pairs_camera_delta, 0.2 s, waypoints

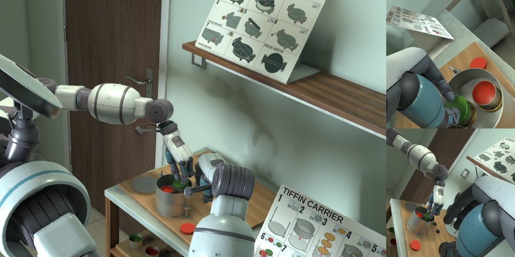R 32 163 1522, -12 60 79, -10 -80 59, 33, tips 22 31 153, 34 84 154, 9 85 154. L -44 177 2003, 6 85 53, -66 -37 66, 3, tips 21 -41 152, 24 -76 154, 9 -54 93. Base. Camera 2075, 7 -88 -47

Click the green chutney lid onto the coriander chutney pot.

R: position x=+1 y=+0 z=+1 rotation rx=+0.0 ry=+0.0 rz=+0.0 grip=+1 thumb thumb_x=+0 thumb_y=+0 thumb_z=+0 index index_x=+0 index_y=+0 index_z=+0 middle middle_x=+0 middle_y=+1 middle_z=+0 | L: position x=-1 y=+11 z=+7 rotation rx=+0.0 ry=-0.1 rz=+0.2 grip=+11 thumb thumb_x=+0 thumb_y=+8 thumb_z=+2 index index_x=-1 index_y=-6 index_z=+1 middle middle_x=+0 middle_y=+0 middle_z=+1 | base forward=+0 left=+0 turn_left=+0.0
